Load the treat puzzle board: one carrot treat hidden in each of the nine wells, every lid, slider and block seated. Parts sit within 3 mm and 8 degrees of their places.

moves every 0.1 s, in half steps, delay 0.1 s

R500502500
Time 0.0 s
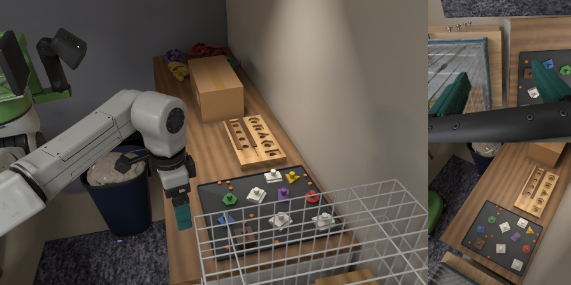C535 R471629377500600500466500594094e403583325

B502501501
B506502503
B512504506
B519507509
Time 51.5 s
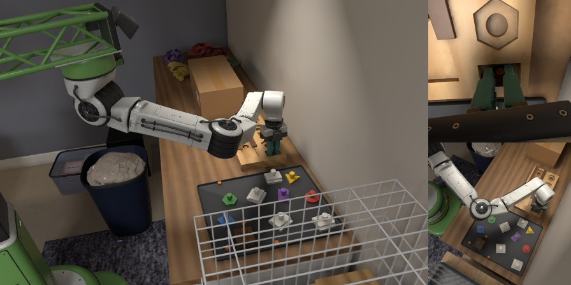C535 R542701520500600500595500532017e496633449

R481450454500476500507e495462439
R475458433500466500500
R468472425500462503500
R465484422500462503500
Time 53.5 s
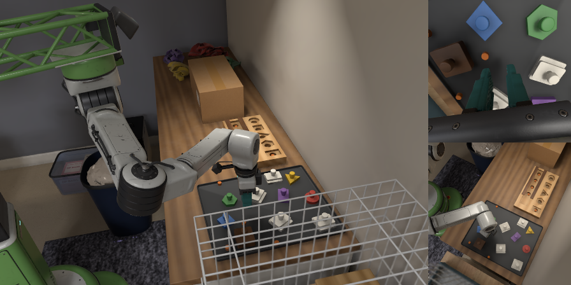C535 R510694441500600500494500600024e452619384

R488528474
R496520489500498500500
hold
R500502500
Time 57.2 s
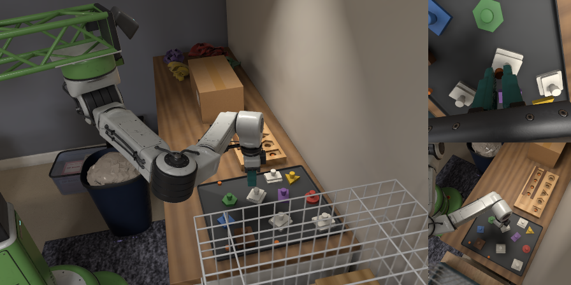C535 R517690467500600500502500600014e470621396

R533492602500512500500e569500580
R531494603501514498500e562504582
R533498602501514498500e558502587
R533500602501512498500
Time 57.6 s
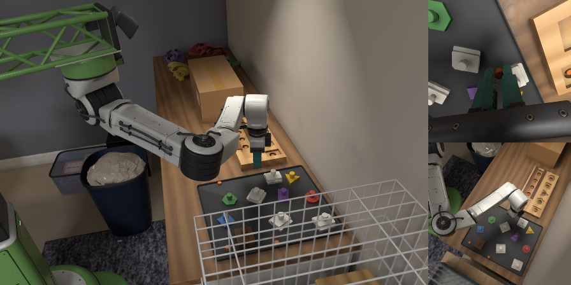C535 R524688488500600500512500599014e484621413

R533502602500512500500
R533506602500514500500
R533508602501514498500e535500596
R531512601501512498500e530500599
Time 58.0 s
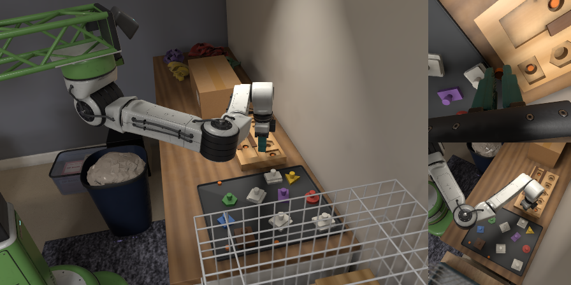C535 R532688513499600499523501597014e496623439

R531516598501512498500e524502603
R529526588501510498500
R524530572501508498500
R516532544
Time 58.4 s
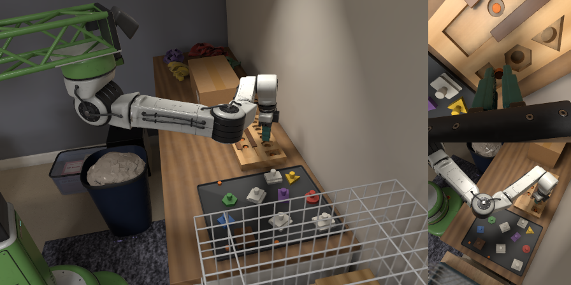C535 R538692532499600500530500595014e499625458

R508530519501502498500
R502520504
hold
R500504500
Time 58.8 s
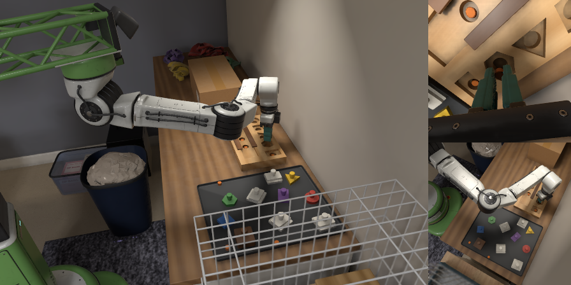C535 R539697537499600500532500595014e499627462

hold
R501502498
R501508498
R500522500
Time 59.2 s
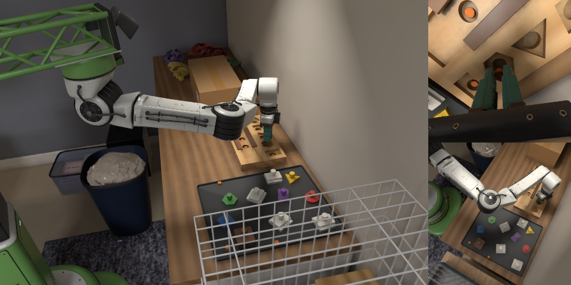C535 R539697537500600500532500595014e499628462

R500534500
R500536500
R500528500e499504504
R500518500
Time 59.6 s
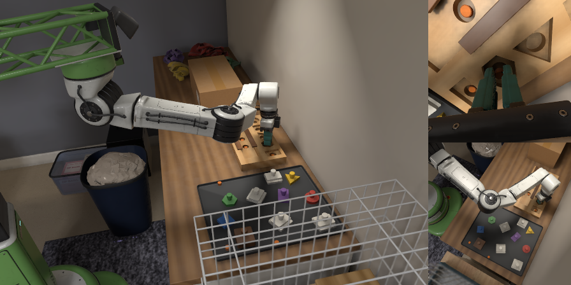C535 R540702537500600500532500595014e498631462

R500508500498500499503
hold
R499502502500500500500
hold
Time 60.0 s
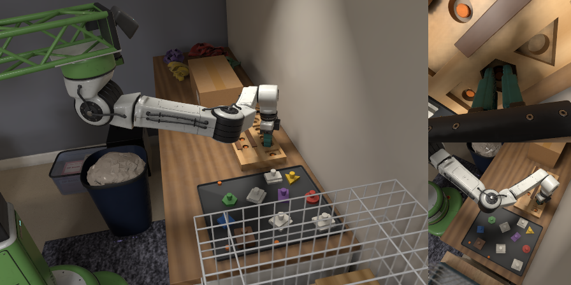C535 R540705537500600500532500595014e498631463

hold
hold
hold
R498486499
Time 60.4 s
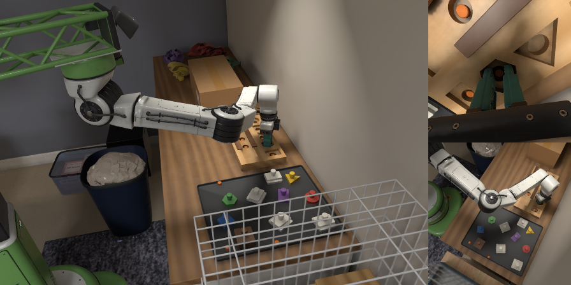C535 R540705537500600500532500595017e498631463

R499468494
R492450475500496500500
R481444451500492500507
R473450423500490500500e497464409
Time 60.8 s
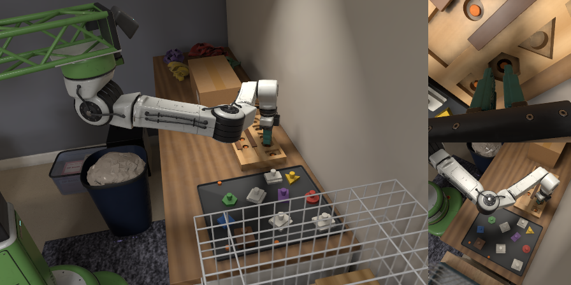C535 R538697533500600500530500595017e498628460

R465466407500488500500
R462478399499486502500
R460484397499486502500
R461490396499486502500e463486397
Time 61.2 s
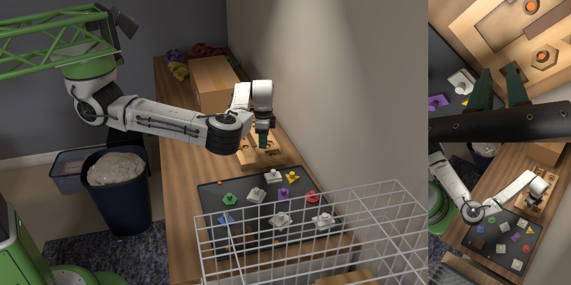C535 R530689512501600500520500598024e494623434

R461496396499488502500e458484400
R461498396499488502500e449488401
R461500396499486502500e446488409
R461502396499486502500e440486412
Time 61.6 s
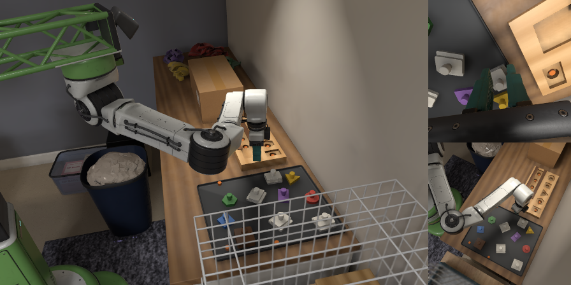C535 R523688492501600500512500599024e487622418

R460504397500486503500e433486414
R460506397502486501500e428488420
R461506396500488500500
R461508396499488502500
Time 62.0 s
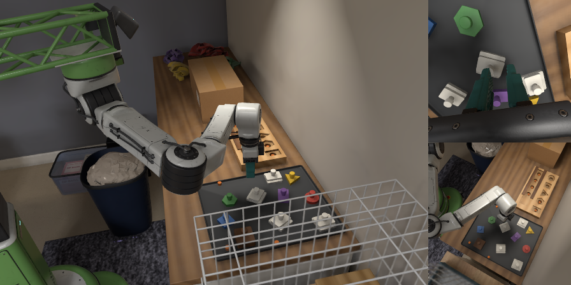C535 R515688471500600501502499600024e473620399

R460510397499486502500
R462510399500486500500
R462510399500488500500e411480448
R463512397499488502500e412476453
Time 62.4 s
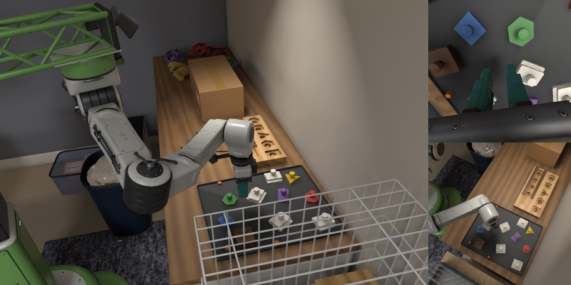C535 R507690449500600501492499600024e454619385

R463516397499486502500e409480459
R462518399500486500500e407484465
R462520401500488500500e412484472
R466522410499490502500e424488479
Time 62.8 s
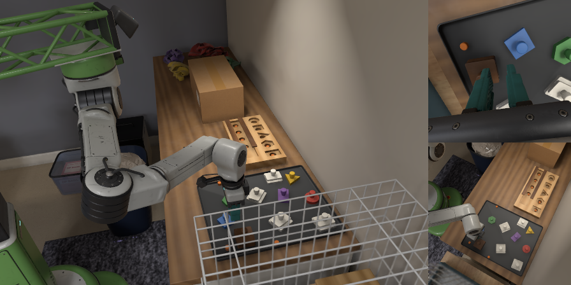C535 R499693427500600501482500598024e435615376

R471524425499492502500e443490487
R481524451500494500500
R490526474
R496518489
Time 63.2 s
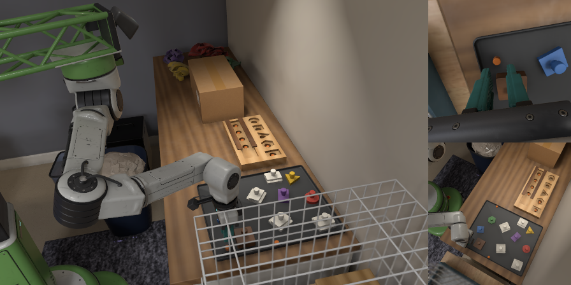C535 R494698413500600501477499597024e422615373

hold
hold
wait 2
R500518500
R502534501
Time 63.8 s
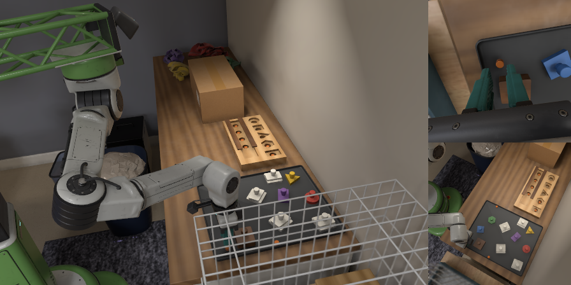C535 R494699413500600500477500597024e422616373

R502544501
R500542500
R498530499
R500516500
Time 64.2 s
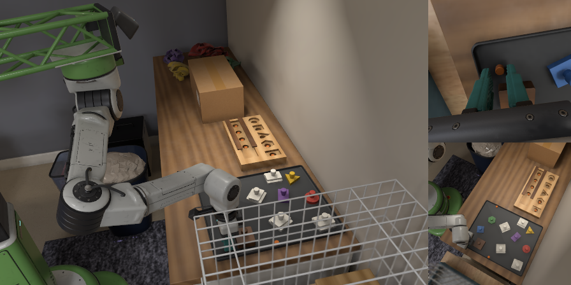C535 R494706413500600501477499597024e422621374

R500508500
hold
hold
R500502500498500499488
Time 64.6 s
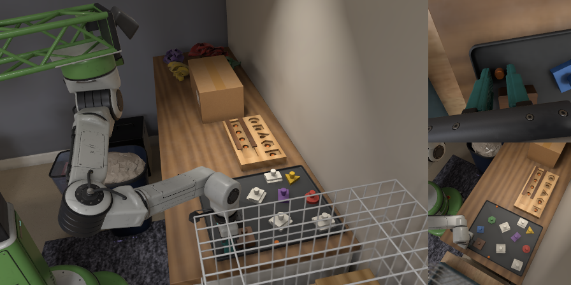C535 R494708413500600500477500597024e423622374

hold
hold
hold
hold
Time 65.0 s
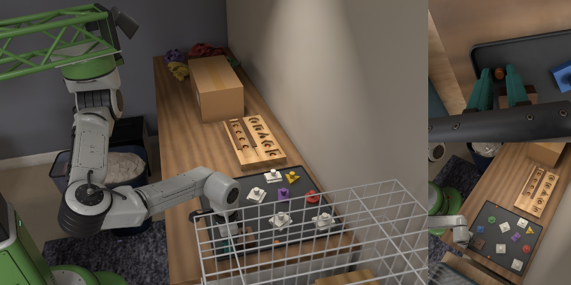C535 R494708413500600500477500597015e422623374

hold
hold
R500504500500500500497
R500506500
R500506500
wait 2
R500490500
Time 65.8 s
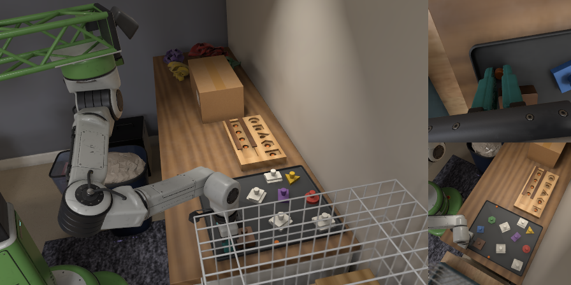C535 R494708413500600500477500597014e422623374

R500470503
R503442513
R508424528e518442497
R516420550e537444502
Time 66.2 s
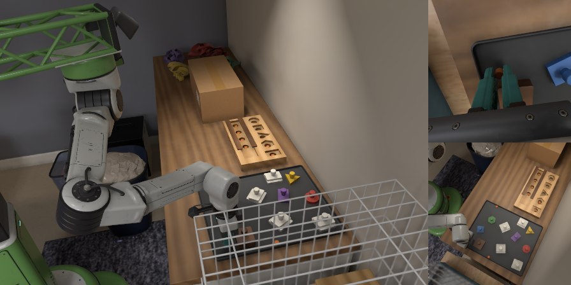C535 R494702414500600500477500597014e422619374

R521428569
R525442586
R529454594502502501500
R531466598
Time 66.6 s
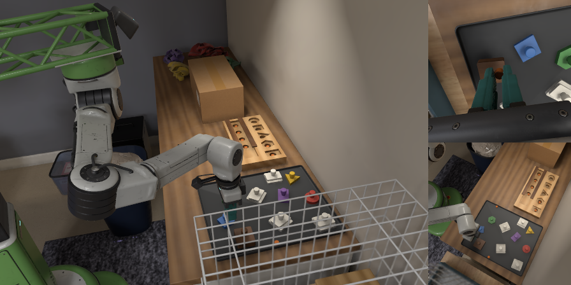C535 R499685430501600500477501597014e437610376

R531476601
R531482603
R533488605e597488552
R533492605e597490559
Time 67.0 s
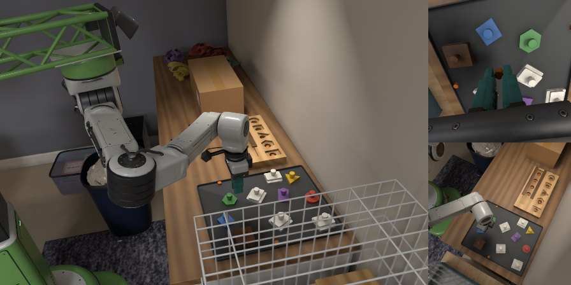C535 R505680449500600500478500598014e451610383

R530494605
R530498605500502500500
R533502605
R533506605
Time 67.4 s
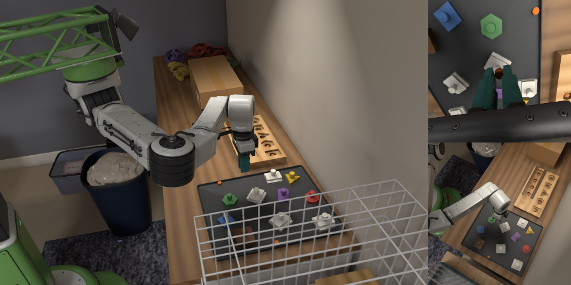C535 R512678474500600500479500598014e475610400

R531506603
R531508603e562504585
R532512606501500498500e559502592
R532514606
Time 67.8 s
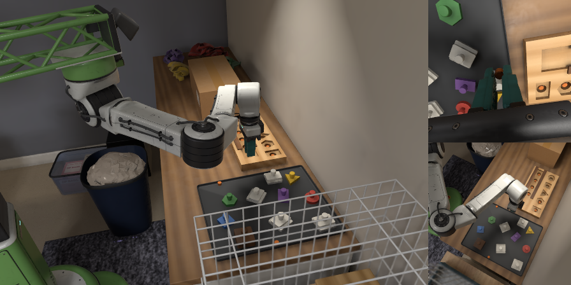C535 R518679493499600500479500598014e486612414

R531516603
R533516602501502498500
R531520603
R531522603e527506602
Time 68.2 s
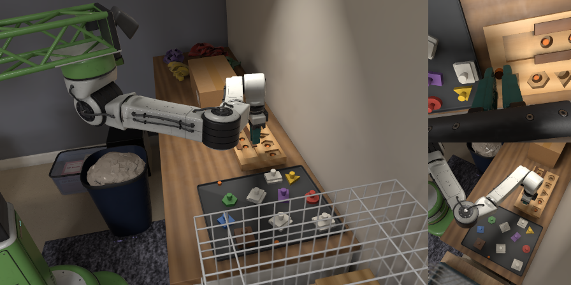C535 R525682515499600500479500598014e496615435

R531524603e522504609
R531530601
R531534598
R528536585
